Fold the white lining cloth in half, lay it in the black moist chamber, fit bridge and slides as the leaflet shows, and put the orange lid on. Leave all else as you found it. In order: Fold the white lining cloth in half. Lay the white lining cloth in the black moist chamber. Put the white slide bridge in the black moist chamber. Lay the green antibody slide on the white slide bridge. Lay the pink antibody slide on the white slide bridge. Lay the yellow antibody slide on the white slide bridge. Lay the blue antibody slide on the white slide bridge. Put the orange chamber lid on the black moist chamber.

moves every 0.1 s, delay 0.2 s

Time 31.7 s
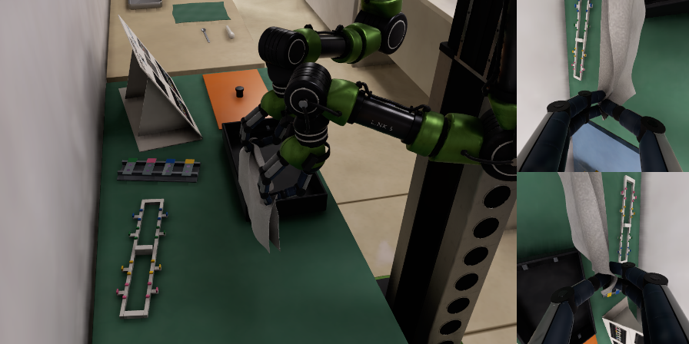C536 R496660494447584489417446484000t500503641i512514644m488514645e575618554 L505660450446584489582555516000t500506640i512495644m488494644e603618431

R470501566501500503500 L470500567
R469501566501500503500 L471499566500500502500
R469501566 L470499565501499501500
R468500566501499501500 L470499565501499500500
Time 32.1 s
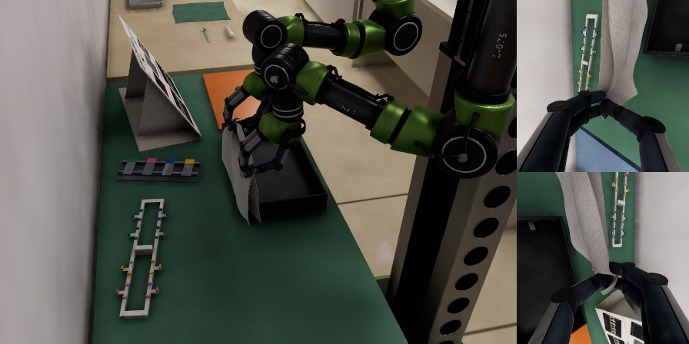C536 R486660515445583488419444484000t500503641i512514644m488514645e582617550 L495660471444582488580557516000t500506640i512495644m488494644e587619435

R469500564501499499500 L471499564
R471500560 L474499560501500499500
R475500554 L477499553501500498500
R481499543 L482498542
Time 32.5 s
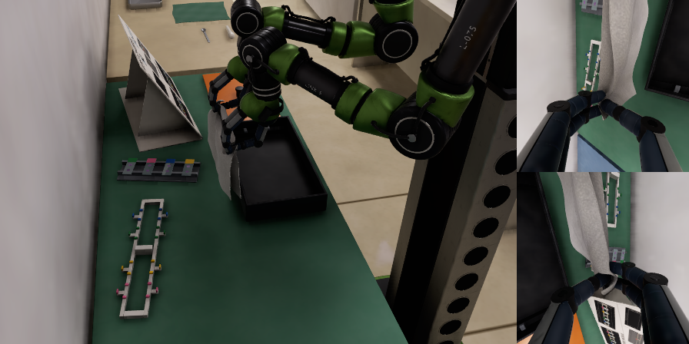C536 R475660536444582487420443483000t500503641i512514644m488514645e577618542 L484660493444582487580558517000t500506640i512495644m488494644e571617447

R486497532 L487497531
R492497518 L493497518
R496498508501500500500
R500499502
